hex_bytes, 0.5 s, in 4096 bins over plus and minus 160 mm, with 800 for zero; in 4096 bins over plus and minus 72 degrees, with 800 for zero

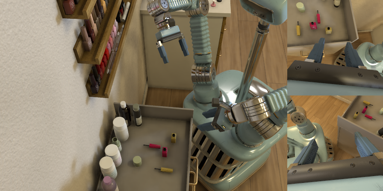R 81 877 914, 31 67 -68, -86 -12 -50, 94. L 167 933 617, -62 72 30, 41 -2 91, 52. Camera 1101, -5 78 63, 100 7 0

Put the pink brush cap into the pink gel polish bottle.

7FD8068018008008000009F757ACC48C479572B9DF
